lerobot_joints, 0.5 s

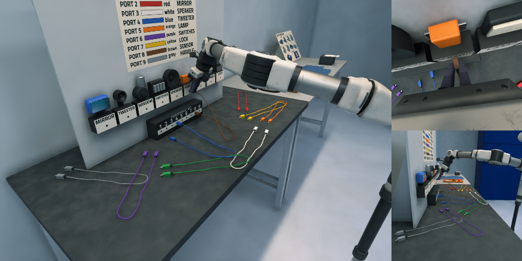R joints 4 101 96 57 -84 -70 -42, 897 -393 163, 44 -17 -88, -37 -93 0, 12. Torso joints 644. Base. Camera 572 601 497, 27 -84 -47, -96 -29 -4
{"j1.pos": 3.9, "j2.pos": 101.4, "j3.pos": 95.7, "j4.pos": 56.7, "j5.pos": -84.4, "j6.pos": -69.9, "j7.pos": -41.7, "grip.pos": 11, "t1.pos": 644.5, "forward.pos": 0.0, "left.pos": 0.0, "turn_left.pos": 0.0}

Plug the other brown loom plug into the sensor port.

{"j1.pos": 4.0, "j2.pos": 101.4, "j3.pos": 95.4, "j4.pos": 56.4, "j5.pos": -84.8, "j6.pos": -70.2, "j7.pos": -41.3, "grip.pos": 22, "t1.pos": 644.5, "forward.pos": -0.3, "left.pos": 0.1, "turn_left.pos": 0.0}
